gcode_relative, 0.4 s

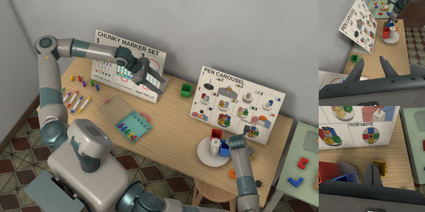R 680 -306 42, 40 1 -92, 2 -100 0, 2. L 612 158 254, 33 -56 -76, -86 -51 0, 60. Base. Camera -187 -591 1775, 39 38 -84, 65 -76 -4

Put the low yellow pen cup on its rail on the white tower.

T1 G91 G1 X-9.9 Y-0.1 Z39.7 A0.0 B0.0 C0.0 S0.2
